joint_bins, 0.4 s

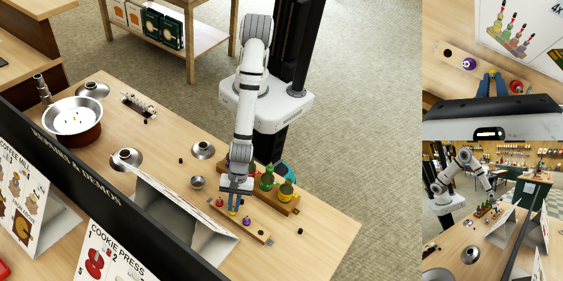R joints -40 42 109 -2 10 2, 510 372 51, 26 21 -94, 64 -77 1, 13. Torso joints 487. Camera 1032 822 1086, -47 -52 -72, -76 66 2

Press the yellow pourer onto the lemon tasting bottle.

128 122 129 129 133 127 1 128
